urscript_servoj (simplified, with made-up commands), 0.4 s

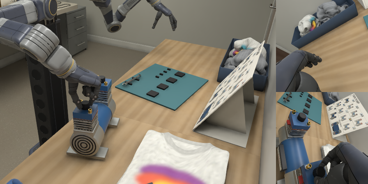R joints 79 89 -83 60 122 -88 -78, 452 -483 992, 0 0 -100, 50 87 0, 10, tips 14 29 124, 15 62 125, 7 45 63, -10 43 56, -22 41 51. L joints 93 46 -51 116 49 -98 5, 373 447 975, 0 0 -100, -97 -26 0, 96, tips 15 12 123, 21 -106 124, 4 -106 125, -13 -107 122, -28 -104 102. Torso joints 557. Base. Camera 857 -1070 1425, -33 81 -49, 91 40 5
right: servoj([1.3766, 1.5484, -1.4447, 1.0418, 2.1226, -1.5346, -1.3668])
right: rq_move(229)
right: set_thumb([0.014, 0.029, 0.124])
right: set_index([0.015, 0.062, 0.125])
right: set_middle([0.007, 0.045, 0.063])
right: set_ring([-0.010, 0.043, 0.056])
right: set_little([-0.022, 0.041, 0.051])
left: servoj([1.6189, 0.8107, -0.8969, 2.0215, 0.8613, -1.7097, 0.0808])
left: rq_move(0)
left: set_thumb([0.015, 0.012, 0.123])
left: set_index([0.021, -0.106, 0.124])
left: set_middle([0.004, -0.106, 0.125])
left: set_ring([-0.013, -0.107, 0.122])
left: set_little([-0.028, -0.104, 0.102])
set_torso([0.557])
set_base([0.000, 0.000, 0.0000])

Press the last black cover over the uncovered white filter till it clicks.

right: servoj([1.3680, 1.5152, -1.4577, 1.0302, 2.0985, -1.5196, -1.3855])
right: rq_move(255)
right: set_thumb([0.018, 0.061, 0.111])
right: set_index([0.021, 0.032, 0.110])
right: set_little([-0.021, 0.041, 0.051])
left: servoj([1.6109, 0.8154, -0.8978, 2.0199, 0.8587, -1.7108, 0.0881])
set_base([0.000, 0.000, 0.0004])
